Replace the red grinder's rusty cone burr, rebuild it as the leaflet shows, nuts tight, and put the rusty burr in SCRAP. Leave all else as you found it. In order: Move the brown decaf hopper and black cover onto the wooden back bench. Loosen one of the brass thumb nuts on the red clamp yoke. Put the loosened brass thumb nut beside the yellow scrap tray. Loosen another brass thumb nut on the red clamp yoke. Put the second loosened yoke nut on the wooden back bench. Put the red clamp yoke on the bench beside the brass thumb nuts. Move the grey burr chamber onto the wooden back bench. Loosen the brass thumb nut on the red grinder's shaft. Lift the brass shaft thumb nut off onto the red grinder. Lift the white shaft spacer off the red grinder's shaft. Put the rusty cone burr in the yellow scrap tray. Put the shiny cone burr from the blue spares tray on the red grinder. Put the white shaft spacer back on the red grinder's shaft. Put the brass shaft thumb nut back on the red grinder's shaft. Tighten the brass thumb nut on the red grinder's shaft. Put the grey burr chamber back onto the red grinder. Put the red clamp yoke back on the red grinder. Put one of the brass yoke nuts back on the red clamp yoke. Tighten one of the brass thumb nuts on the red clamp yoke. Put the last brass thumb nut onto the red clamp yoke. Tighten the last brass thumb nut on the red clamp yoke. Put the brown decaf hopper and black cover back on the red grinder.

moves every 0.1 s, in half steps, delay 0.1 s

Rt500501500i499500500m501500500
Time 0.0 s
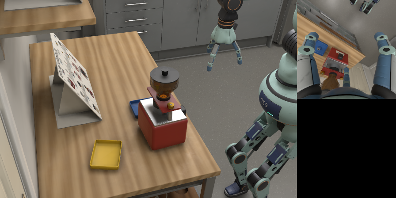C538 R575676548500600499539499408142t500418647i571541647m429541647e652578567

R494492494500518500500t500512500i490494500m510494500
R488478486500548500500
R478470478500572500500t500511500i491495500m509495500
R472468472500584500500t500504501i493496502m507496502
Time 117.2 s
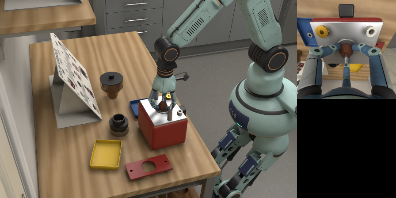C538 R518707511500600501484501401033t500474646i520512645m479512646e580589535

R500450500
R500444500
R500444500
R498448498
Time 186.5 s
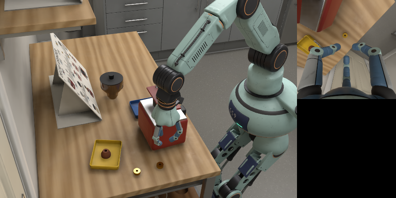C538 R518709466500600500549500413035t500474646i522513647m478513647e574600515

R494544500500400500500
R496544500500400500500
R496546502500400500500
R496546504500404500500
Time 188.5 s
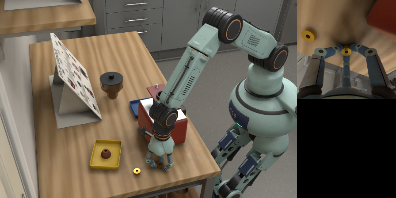C538 R516743467500600500595500530023t500481647i516509648m483510647e561618506

R500500500t500506497i491495495m509495495
R500484500t500510495i486492492m514492492
R498462500t500511495i486492492m514492492
R496444500500504500500
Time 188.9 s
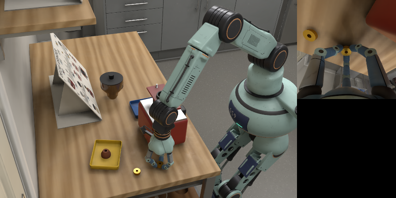C538 R516741467500600500595500530020t500481646i515509647m484509646e562617506

R492430500500508500500
R480410502500512500500m513493493
R470394508500514500500
R460392524500514500500
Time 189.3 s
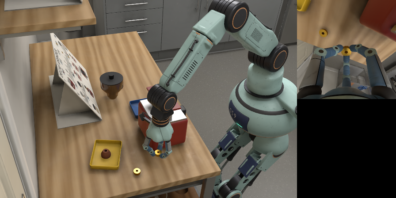C538 R513724467500600500597500524020t500481646i515509646m484509646e566610510

R458402542500514500500
R462414564500514500500
R469424582502514500500
R481434598502514498500
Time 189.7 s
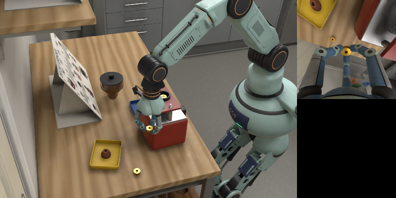C538 R504703478499600499599501513020t500481646i515509646m484509646e569602519

R493442608500514498500
R507448614500514500500
R517452618502516500500
R527458616502516500500
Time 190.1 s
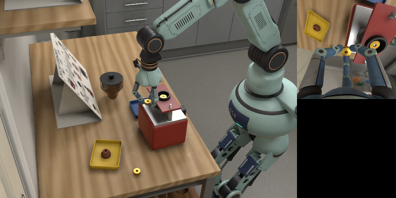C538 R504691502500600499600500503020t500481646i515509646m484509646e575593531

R531466610502514500500
R533476592502510500500
R529490570502508498500
R518510540502506498500
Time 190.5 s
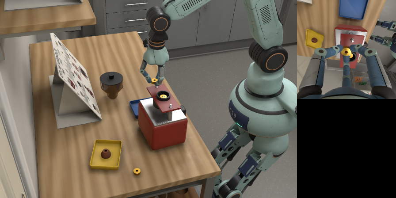C538 R510684523499600499600501493020t500481646i515509646m484509646e586585541

R508524516
R502520504
hold
hold
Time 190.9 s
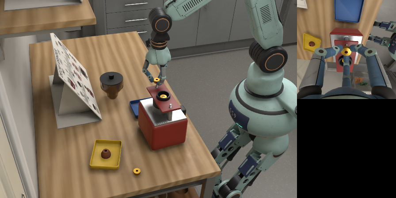C538 R512688527500600500600500491020t500481646i515509646m484509646e587585542

hold
R500506500
R500514500
R502516500
R502514500
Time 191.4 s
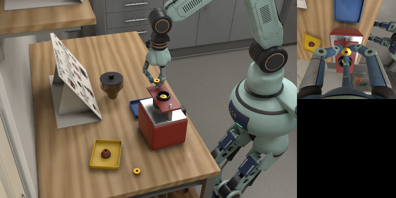C538 R512689527500600500600500491020t500481646i515509646m484509646e587585542

R500514500
R500514500t500511495i488492493m512493494
R500508500
hold
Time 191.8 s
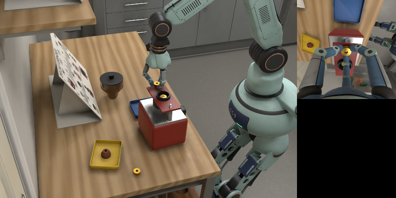C538 R512692527500600500600500491020t500481646i515508646m484509646e585586542

hold
R500502500500550500500
R500500500500600500500
R500500500500618502500
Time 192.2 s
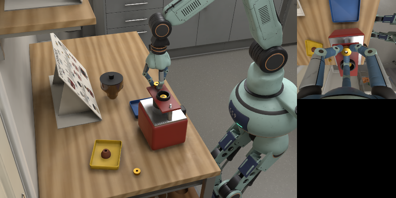C538 R512693527500600500594500467020t500482646i516508646m485509646e585586542

R500502500500620502500
R500500500500620500500
R500500500498622500500
R500500500500622500500
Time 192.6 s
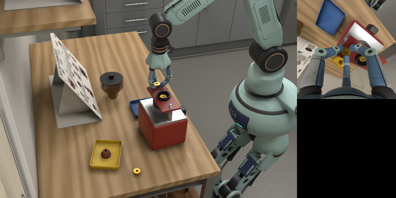C538 R512693527500600500533500406020t500482646i516508646m485509646e585586542

R500500500500622500500
R500500500500620502500
R500500502500620502500
R500500500498620500500
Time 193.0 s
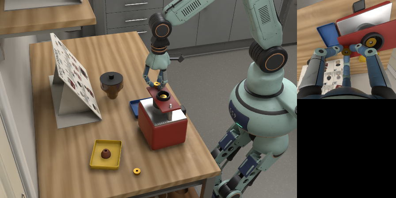C538 R512693527500600500447500416020t500482646i516508646m485509646e585586542

R500500500498620500500i486493493m512491493
R500500500500620500500
R500500500500620500500
R500500500500620502500
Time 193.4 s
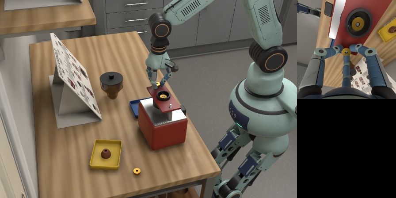C538 R512693527500600500401500489020t500482646i515508646m485509646e585586542

R500500500500620502500
R500500500500620502500
R500500500500620500500
R500500500498620500500
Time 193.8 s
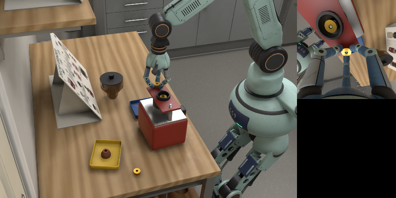C538 R512693527500600500430500571020t500482646i515509646m485509646e585586542

R500500500500618502500
R500500500500620502500
R500500500500620500500t500508496i490495495m509493495
R500500500500620500500t500503499i496498499m503498499
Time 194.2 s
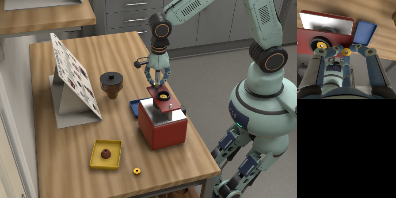C538 R512693527500600500512500599020t500482646i515509646m485509646e585586542

R500500500500604502500t500499500i501500500m499500500
R500500500500520500500t500497500i503502500m497501500
R500500500500432500500t500495500i504502500m496502500
R500500500500388500500t500494500i505503500m495503500
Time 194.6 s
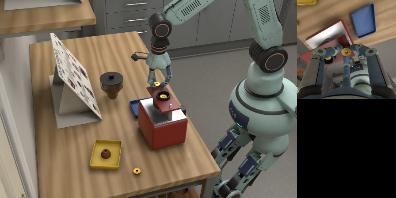C538 R512693527500600500549500587025t500479646i517510647m482510647e585586542

R500500500500380500500t500496500
R500500500500380500500
R500500500500378498500
R500500500502380498500
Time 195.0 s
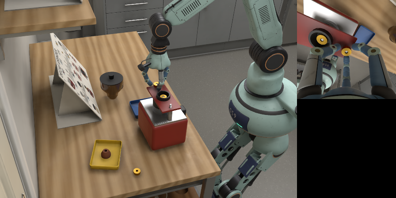C538 R512693527500600500463500593034t500475646i522512647m478513647e585586542

R498500500500380500500
R500500500500380500500
R500500500500382500500
R500500498500380498500
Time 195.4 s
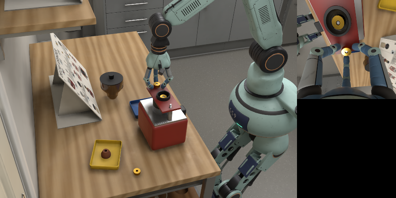C538 R512693527500600500404500530035t500475646i522512647m478513647e585586542

R500500500500378498500
R500500500500380500500
R500500500500380500500
R500500500502380500500
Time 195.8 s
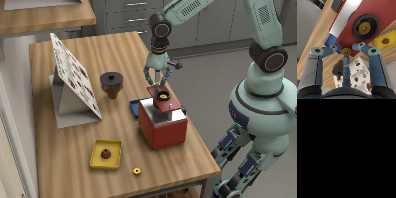C538 R512693527500600500418500443035t500475646i522512647m478513647e585586542

R500500500502382500500
R500500500500380498500
R500500500500380498500
R500500500500378500500
